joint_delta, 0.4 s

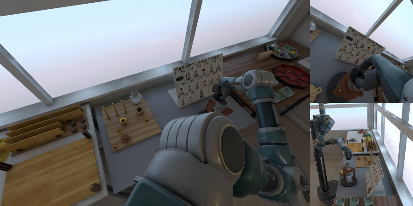R joints -50 14 88 108 59 -71 -8, 9 -631 311, 1 0 -100, 57 -82 0, 20, tips 15 29 124, 24 64 125, 6 63 125, -10 43 56, -22 42 51. Torso joints 850. Base. Head -61 53. Camera 84 -71 844, 29 -53 -80, -88 -48 0

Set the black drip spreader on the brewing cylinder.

R495505510420529530426485t501513496i499493498m500495498r500500500l500500500 B500500500 E500500
